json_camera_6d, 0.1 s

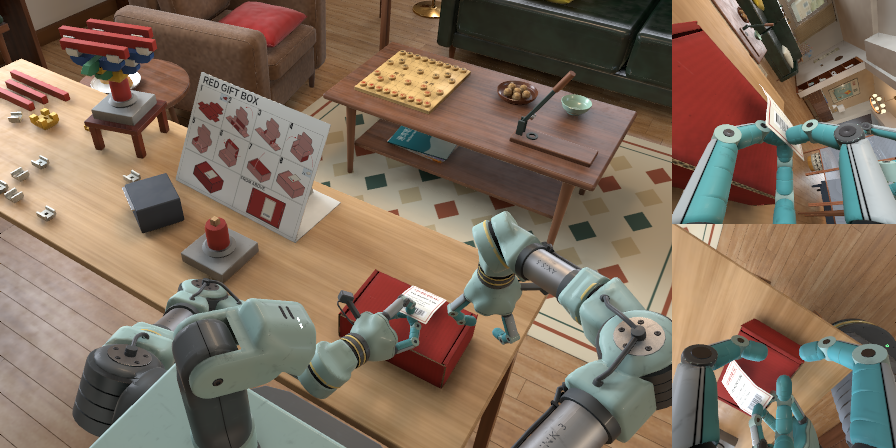R 274 179 1139, 9 64 76, -53 68 -51, 39, tips 0 -28 133, 24 13 133, -24 14 132. L 147 171 1217, 71 -32 62, 12 -81 -57, 0, tips 0 11 132, 5 -2 132, -5 -2 132. Base. Camera 1806, 0 -74 -67
{"right": {"position": [0.274, 0.179, 1.139], "rotation": [0.840, 0.360, -0.407, -0.535, 0.676, -0.507], "gripper": 0.039, "thumb": [0.000, -0.028, 0.133], "index": [0.024, 0.013, 0.133], "middle": [-0.024, 0.014, 0.132]}, "left": {"position": [0.147, 0.171, 1.217], "rotation": [-0.690, -0.483, 0.540, 0.125, -0.814, -0.568], "gripper": 0.000, "thumb": [0.000, 0.011, 0.132], "index": [0.005, -0.002, 0.132], "middle": [-0.005, -0.002, 0.132]}, "base": [0.000, 0.000, 0.000]}

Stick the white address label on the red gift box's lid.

{"right": {"position": [0.259, 0.142, 1.187], "rotation": [0.844, 0.358, -0.398, -0.528, 0.683, -0.505], "gripper": 0.040, "thumb": [0.000, -0.028, 0.133], "index": [0.024, 0.014, 0.133], "middle": [-0.024, 0.014, 0.133]}, "left": {"position": [0.147, 0.171, 1.217], "rotation": [-0.689, -0.483, 0.541, 0.126, -0.814, -0.567], "gripper": 0.011, "thumb": [0.000, -0.005, 0.120], "index": [-0.014, 0.008, 0.111], "middle": [0.016, 0.010, 0.110]}, "base": [0.000, 0.000, 0.000]}
